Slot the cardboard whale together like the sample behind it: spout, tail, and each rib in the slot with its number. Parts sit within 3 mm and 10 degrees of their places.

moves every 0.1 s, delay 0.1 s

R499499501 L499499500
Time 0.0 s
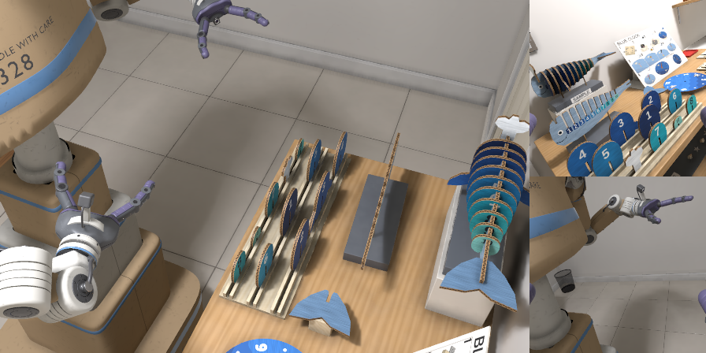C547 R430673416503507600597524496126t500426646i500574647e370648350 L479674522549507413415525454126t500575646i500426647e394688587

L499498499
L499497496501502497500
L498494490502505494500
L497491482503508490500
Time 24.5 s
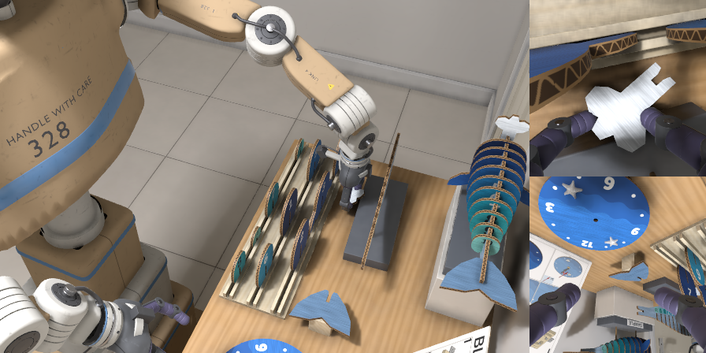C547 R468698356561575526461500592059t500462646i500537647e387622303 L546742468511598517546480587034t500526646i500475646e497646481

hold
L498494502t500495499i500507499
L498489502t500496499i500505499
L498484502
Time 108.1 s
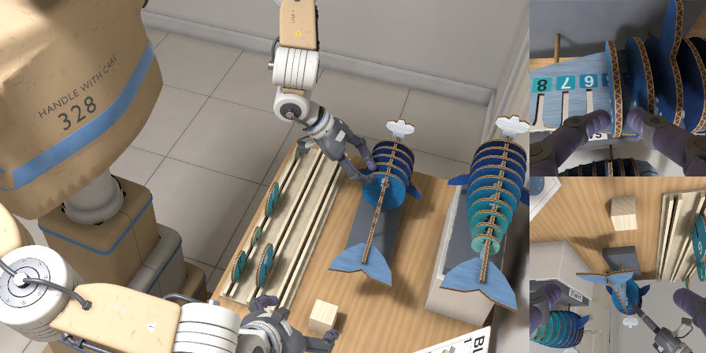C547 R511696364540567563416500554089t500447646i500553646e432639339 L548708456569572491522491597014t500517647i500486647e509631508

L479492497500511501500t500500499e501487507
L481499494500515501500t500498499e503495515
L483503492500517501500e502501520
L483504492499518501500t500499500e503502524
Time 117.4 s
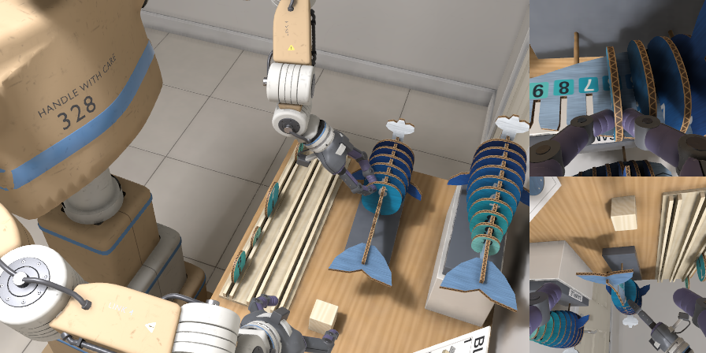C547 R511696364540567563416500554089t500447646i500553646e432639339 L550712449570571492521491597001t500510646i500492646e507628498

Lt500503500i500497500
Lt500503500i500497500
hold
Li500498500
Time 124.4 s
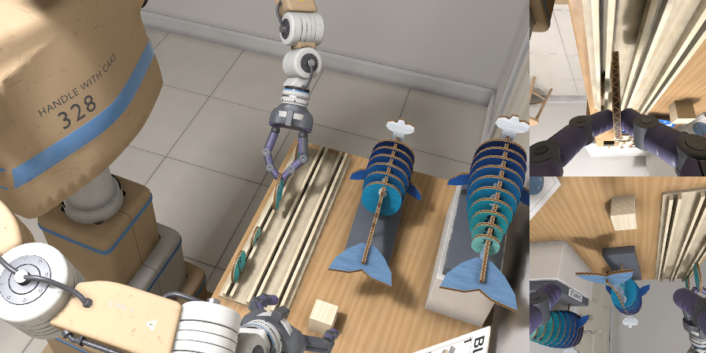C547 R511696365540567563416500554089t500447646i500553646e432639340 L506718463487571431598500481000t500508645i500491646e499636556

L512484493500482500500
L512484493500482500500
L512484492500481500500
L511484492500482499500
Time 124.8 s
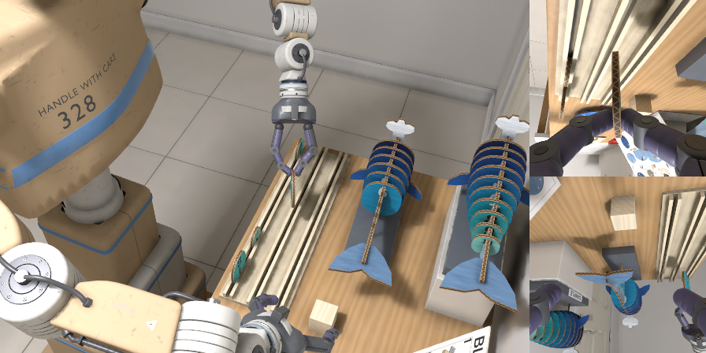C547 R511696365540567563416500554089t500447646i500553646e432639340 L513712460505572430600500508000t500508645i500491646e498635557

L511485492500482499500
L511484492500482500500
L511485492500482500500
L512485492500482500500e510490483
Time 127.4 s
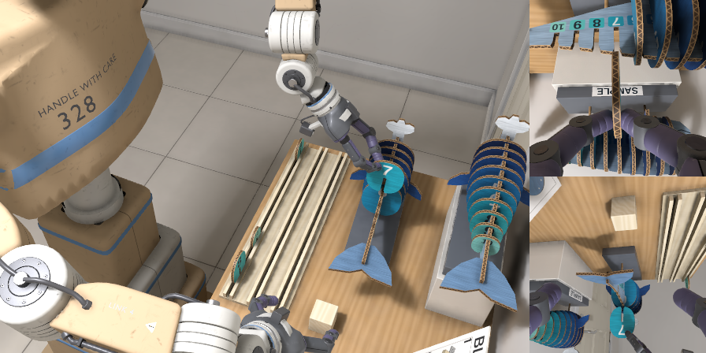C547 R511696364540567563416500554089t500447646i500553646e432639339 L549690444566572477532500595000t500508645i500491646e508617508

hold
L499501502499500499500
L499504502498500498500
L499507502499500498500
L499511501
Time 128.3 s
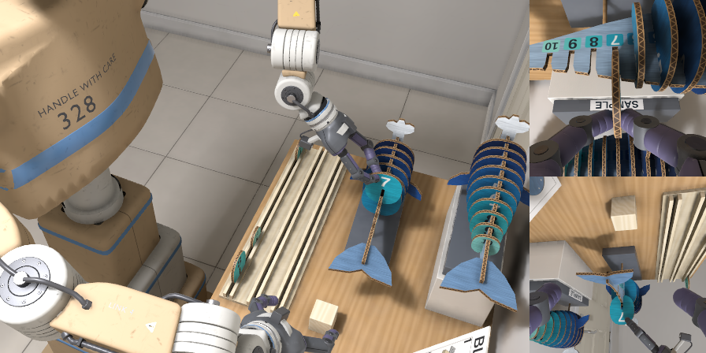C547 R511696364540567563416500554089t500447646i500553646e432639340 L549702444567570477532500595000t500508645i500491646e509625508

L498520501501499499500
L498514500502496499500e497509483
L499511499504494499500
L499511499505493498500
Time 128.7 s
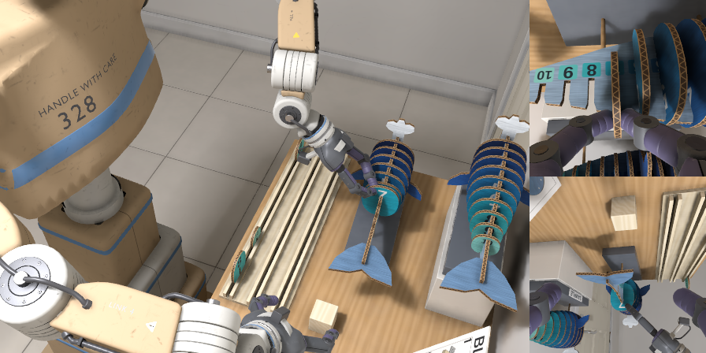C547 R511696364540567563416500554089t500447646i500553646e432639339 L549709444569570482528497596000t500508645i500491646e508630502

L498509500505493498500
L498506500503495499500
L499503501502497499500
L499500502
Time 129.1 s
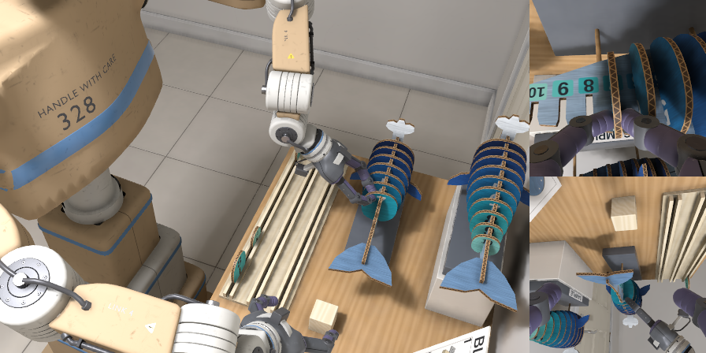C547 R511696364540567563416500554089t500447646i500553646e432639339 L549713443571570491521491597000t500509645i500492646e506633495

hold
hold
Lt500494497i500509496
Lt500499500i500501500
Lt500502500i500498500
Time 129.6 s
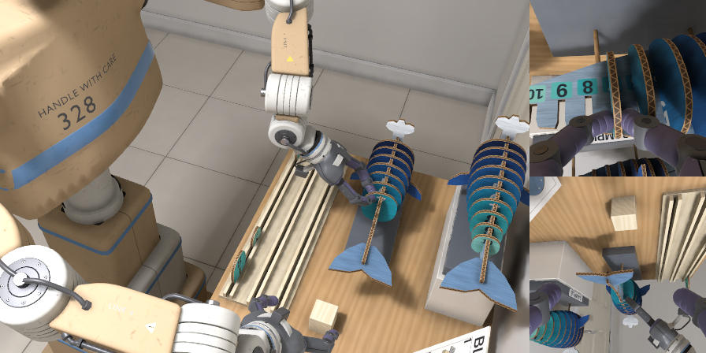C547 R511696364540567563416500554089t500447646i500553646e432639339 L549713444572569492520491597001t500509646i500491646e505634494

Lt500503500i500497500
hold
hold
hold
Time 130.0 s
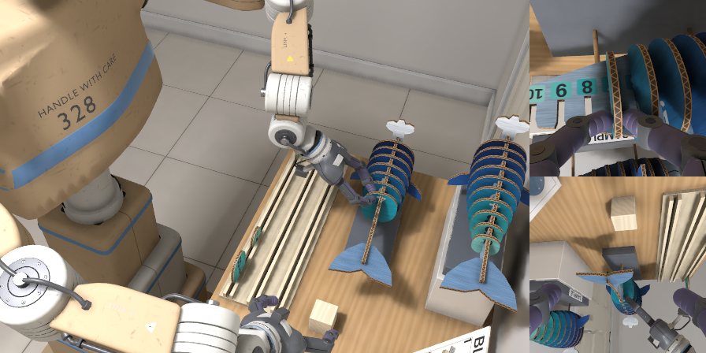C547 R511696364540567563416500554089t500447646i500553646e432639339 L549713444572569492520491598006t500511645i500488646e505634494

hold
Lt500501500
hold
Lt500502500
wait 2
L493493502
L487487503t500503501i500498500
L480486502499504501500
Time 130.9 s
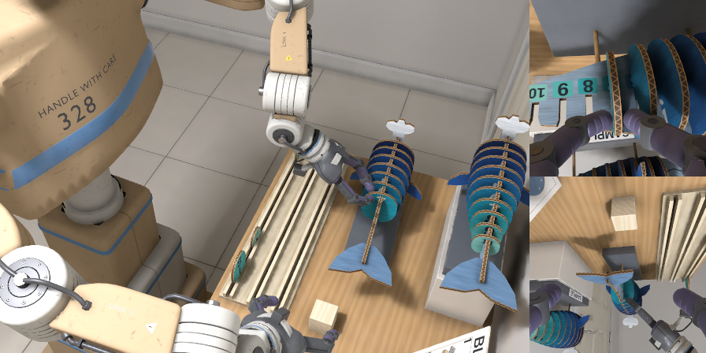C547 R511696364540567563416500554089t500447646i500553646e432639339 L546710444572569492520491597009t500513645i500488646e505632494

L477490501499509501500i500497500e503487507
L478497499500513501500t500501500
L479502497500517501500t500501500i500498501
L479506497500518501500
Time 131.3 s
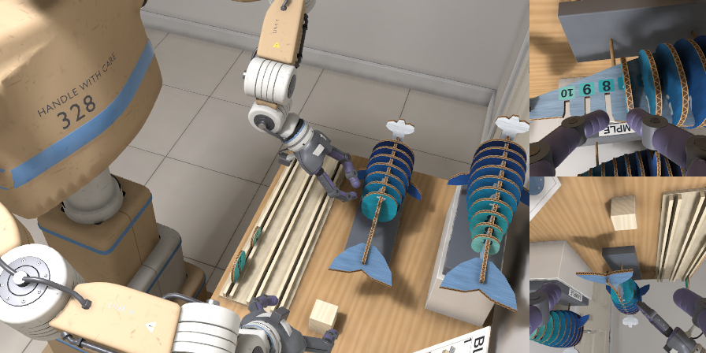C547 R511696364540567563416500554089t500447646i500553646e432639340 L537709442568570478538492592013t500515646i500485646e507629499

L479505497500518501500
L478505497500519501500
L478504497499519502500
L479504497499518502500
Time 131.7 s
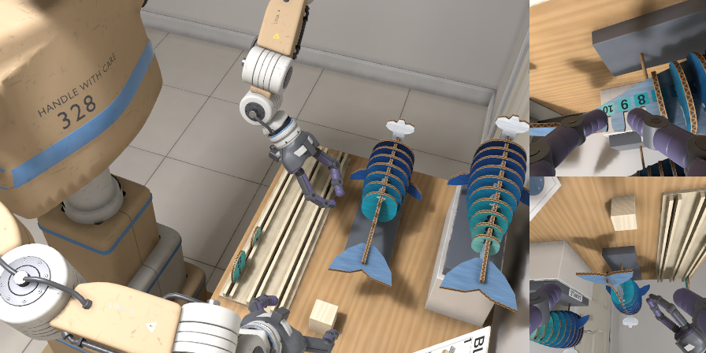C547 R511696364540567563416500554089t500447646i500553646e432639340 L528712440559571461561493579015t500516646i500484647e509629509

L480505496499519501500
L480505496499519501500
L480504496499518502500
L480504495499518501500e501509520
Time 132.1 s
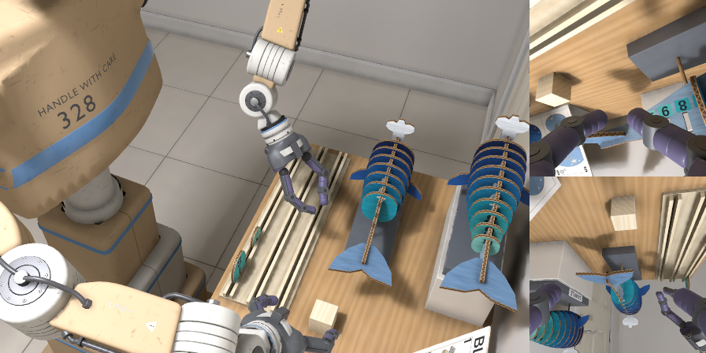C547 R511696364540567563416500554089t500447646i500553646e432639340 L520714437545572447580494560015t500516646i500484647e509630518

L480505495499519501500e499515521
L480505496500519501500e499513518
L480504495499519501500e499508512
L480505495499519501500e499508509
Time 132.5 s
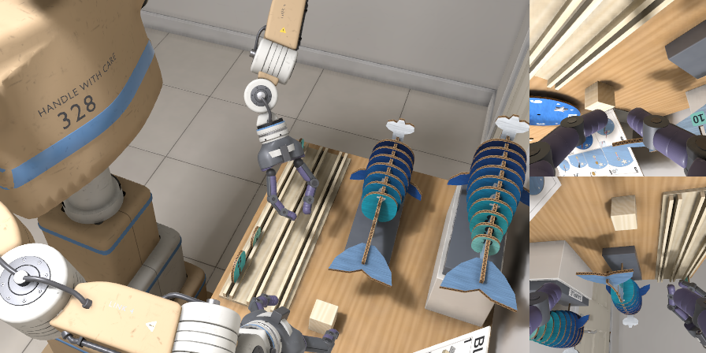C547 R511696365540567563416500554089t500447646i500553646e432639340 L511717435528572436593496536015t500516646i500484647e509635525

L480505496499519501500e498511508
L480505495499518501500e499508504
L480505495500518501500e500504499
L480505495500519501500
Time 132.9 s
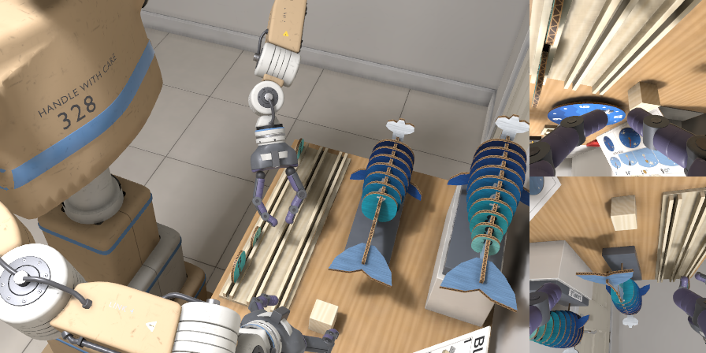C547 R511696365540567563416500554089t500447646i500553646e432639340 L502720432509572431599497510015t500516646i500484647e508638526

L480505495500519501500
L480505495500518502500
L480505495500518502500
L481505495499517501500
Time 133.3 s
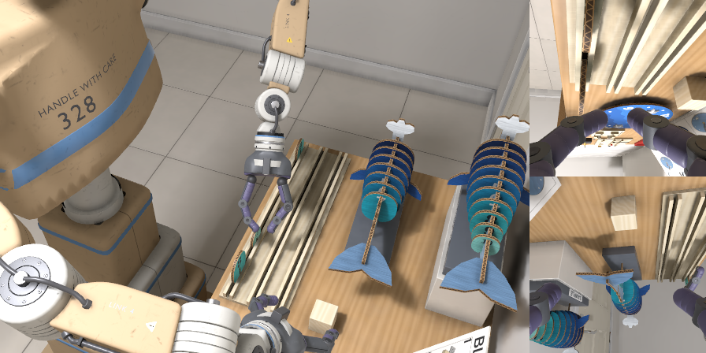C547 R511696364540567563416500554089t500447646i500553646e432639340 L494722429488572431598499482015t500516646i500484647e509639523

L482504495499515501500
L486503497500512501500
L491501498500508500500
L496500500500504500500
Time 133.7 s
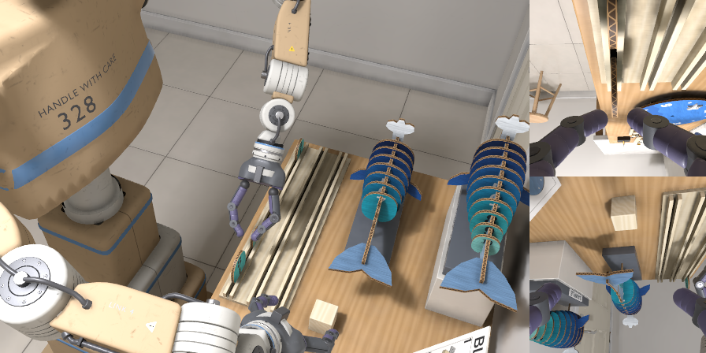C547 R511696364540567563416500554089t500447646i500553646e432639339 L488724427475571434594500465015t500516646i500484647e509640519

hold
hold
hold
L497504495
L495510489
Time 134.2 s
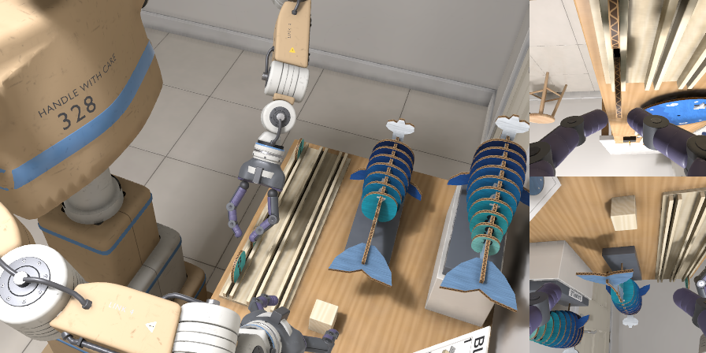C547 R511696364540567563416500554089t500447646i500553646e432639339 L487725427474571434593500464015t500516646i500484647e509640517

L494513487
L494512489t500495500i500506500
L496507493
L498503497t500495500
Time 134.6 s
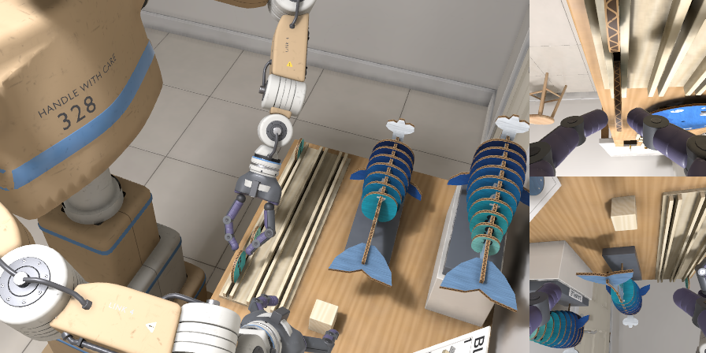C547 R511696364540567563416500554089t500447646i500553646e432639339 L485730422474571434593501464011t500514646i500486647e507645512

Lt500495500i500506500
Lt500495500i500506500
Lt500498499i500504498
Lt500494497i500511494
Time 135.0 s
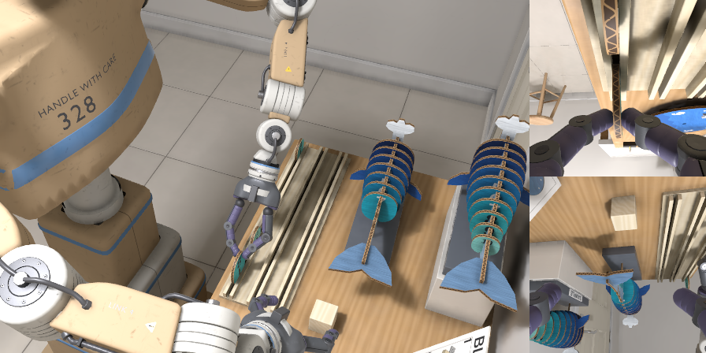C547 R511696364540567563416500554089t500447646i500553646e432639340 L485731421474571434593500464003t500509647i500490648e507645512

L499497501t500490494i500518490e500497497
L499490501t500487493i500519490e501493498
L500484501500499500500t500487494e503487502
L506482504500494500500e503489508
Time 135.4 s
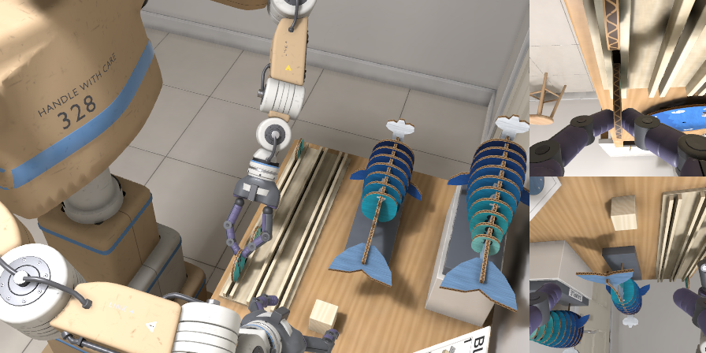C547 R511696364540567563416500554089t500447646i500553646e432639340 L485728421475571434593500464000t500509645i500492646e508642512

L512483507500489500500
L516484509500485500500
L518485510500483500500
L520484510500482500500
